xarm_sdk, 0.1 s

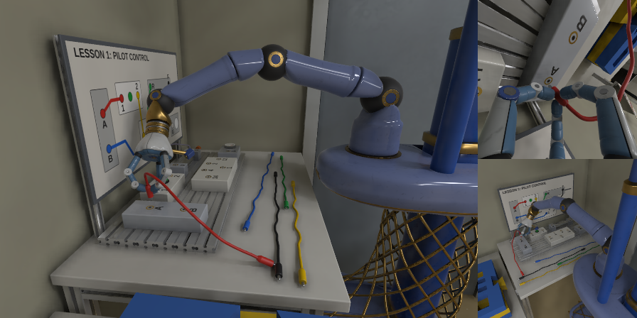R 662 298 98, -7 63 -77, 0 77 63, 11, tips 0 -13 131, 12 6 132, -13 6 132. Base. Camera 375 848 378, 12 -94 -32, -99 -12 -1
arm.set_servo_cartesian([661.9, 298.1, 97.6, 140.7, -3.0, -177.7])
arm.set_gripper_position(68)
arm.move_thumb(0.0, -13.4, 131.1)
arm.move_index(12.2, 6.1, 132.4)
arm.move_middle(-12.5, 6.4, 132.1)
base.move(0.0, 0.0, 0.0)

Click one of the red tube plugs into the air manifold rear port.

arm.set_servo_cartesian([657.9, 302.2, 88.5, 139.3, -1.8, -178.7])
arm.set_gripper_position(0)
arm.move_thumb(1.0, -13.3, 131.4)
arm.move_index(-1.8, 4.8, 123.3)
arm.move_middle(0.5, 3.5, 123.1)
base.move(0.1, 0.0, 0.0)
